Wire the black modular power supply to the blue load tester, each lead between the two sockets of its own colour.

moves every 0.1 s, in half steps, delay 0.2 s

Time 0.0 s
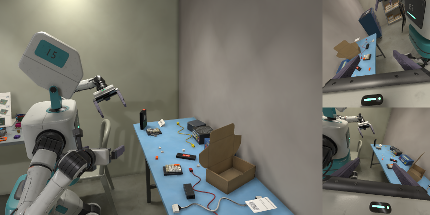C519 R444619474512532594599495489128e388655408 L430626599544545423411533469128e329614667

hold
R500496500 L500496500
R500486500e500486500 L500486500e500486500
R500474500e498472501 L500474500e500472500
R500462500e498462501 L500462500e500460500
R500454500e502454499 L500452500e501456502
R500444500e507448496 L500444500e504456502
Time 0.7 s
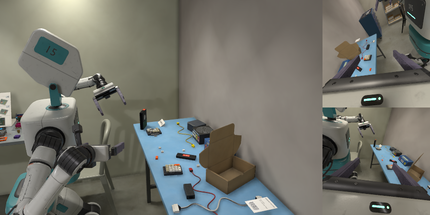C519 R444613474512531594599495489128e388650408 L430621599544545423411534469128e329609667

R500452500e503454498 L500452500e503458501
R500460500e500460500 L500462500e500460500
R500462500e498462501 L500462500e500460500
R500460500e500460500 L500458500e500460500
R500460500e500460500 L500460500e500460500
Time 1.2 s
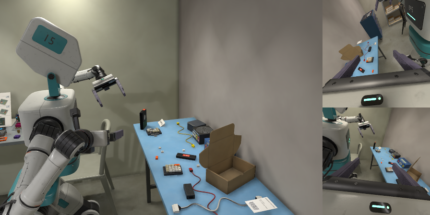C519 R444601474512532594599495489128e388637407 L431608600544545423411533469128e330597667

R500460500e500460500 L500460500e500460500
R500460500e500462500 L500462500e500460500
R500464500e498464501 L500464500e500462500
R500462500e498462501 L500462500e500460500
R500458500e500458500 L500458500e500458500
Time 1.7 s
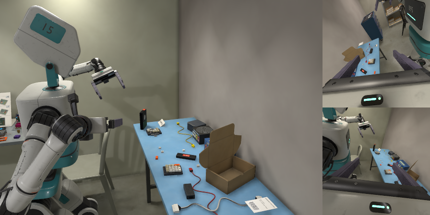C519 R444590474512532594599495489128e388627407 L431597600544545423411533469128e330587667

R500462500e498460501 L500462500e499456498
R500472500e493468504 L500472500e496456498
R500486500e495482503 L499486498e496474498
L500496500
R500500500
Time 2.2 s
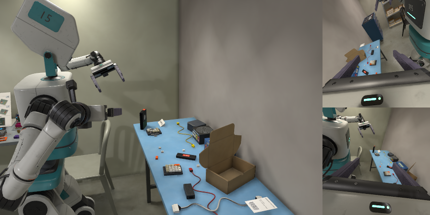C519 R444581474512532594599495489128e387618408 L430589599544545423411534469128e329576667

hold
hold
B501500501
B506500509
B516500523
R504500502 B527501539
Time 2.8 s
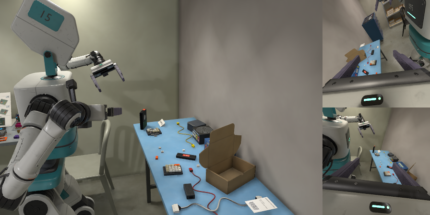C519 R445581475511531594599495490128e390618408 L430589600545545423411534468128e329576667

L504502502 B536502552
B543502562
L499500503 B547503568
R501500502 B549503571
B548503570
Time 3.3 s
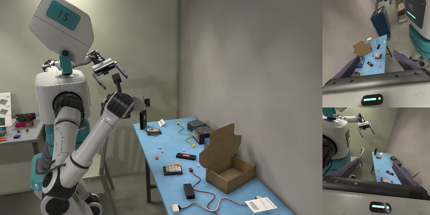C519 R474582499492531595599495510128e433618423 L435589619560545434420534451128e322576664

B545503565
B539503557
B531502546
B521501532
B510500516
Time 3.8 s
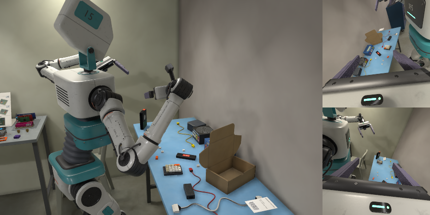C519 R501582535470532590594495533128e478618451 L435589643573545449433533434128e314576660

R497500495 L500498496 B505500499
B511500483
R502500499 B522499468
L507502503 B534498454
R504500500 B542498442
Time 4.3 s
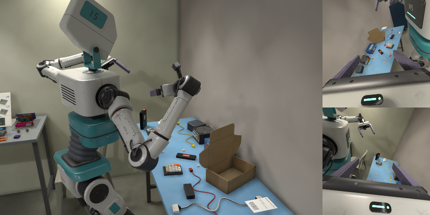C519 R504581537471531590594495532128e482618454 L439588645573545449433534434128e317576662

B548497434
L503502501 B551497430
B551497430
L502500499 B548497434
B542497441
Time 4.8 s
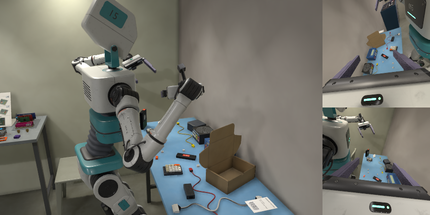C519 R519581526495532595600495507128e475618451 L485589647557545431418533454128e373577696

B534498451
L497498499 B525499465
B514500480
R498500501 L497498502
R497500502
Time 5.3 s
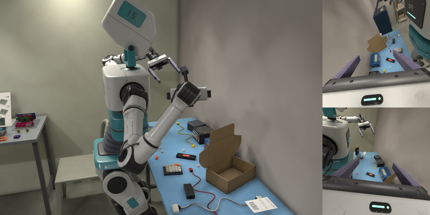C519 R527582517511532594599495490128e472618450 L513589642545545423411533468128e411577709

hold
hold
hold
hold
L498500501
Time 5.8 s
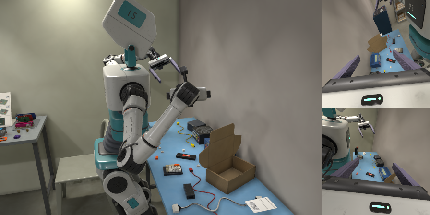C519 R526582517510532594599495491128e471618450 L512589642545545423412533468128e410576709

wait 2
L508516495502500503460
L517534489505500508460
L527558483510500515460
L536580479515500519500
L538592478516500521500
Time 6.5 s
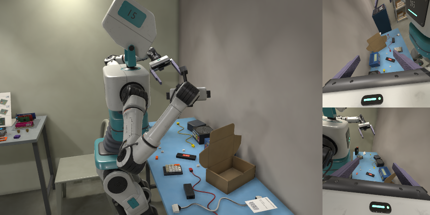C519 R526582517511532594599495491128e471618450 L514592641544548424411532468128e413577710

L536596479519500521460
L529600482520500520460
L523604485519500519469
L521604489521500517500
L520602490521502515500e568534491
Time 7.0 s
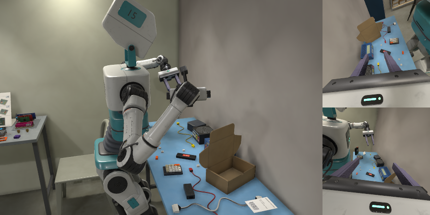C519 R527582517511532594599495491128e471618450 L523620635531568433405517473039e440592715

L522602490520504513500
L527600490519504511500
L532598487518504512500
L536594486518504512500
L541592486517504511500
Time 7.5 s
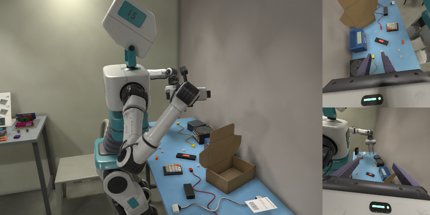C519 R527582517511532594599495491128e471618450 L530648632519582446403508479038e459604711

L542590487517506508500
L539588487514506507500
L536582486512504507500
L525570486509502503500
L514556489506502501500
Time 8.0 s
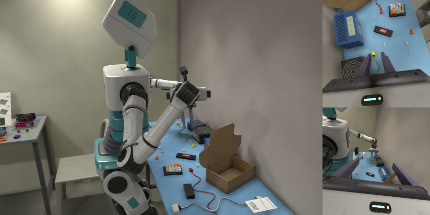C519 R527582517511532594599495491128e471618450 L541672628507590458401501485038e477614700

L506544491503500501500
L504534495
L502520496
hold
hold
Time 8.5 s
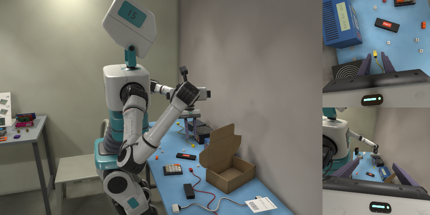C519 R527582517511532594599495491128e471618450 L544686625505592461401500486038e480618696

hold
hold
L503514501500496500500
L507528503500492500500
L507534500500492500500
L506532498500494500500
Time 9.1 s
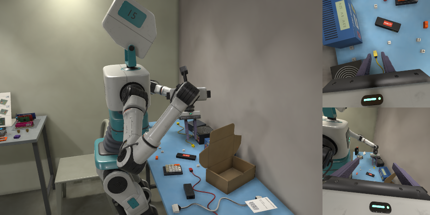C519 R526582517511532594599495491128e471618450 L544688625506592461401500484038e479620695

L502530496
L502524496
L501514497
hold
hold
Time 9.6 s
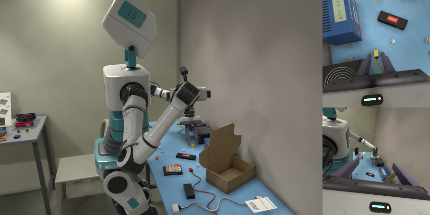C519 R527582517511532594599495491128e471618450 L545696625508592462402500480038e479622693

L500500500500500500462
hold
hold
hold
hold
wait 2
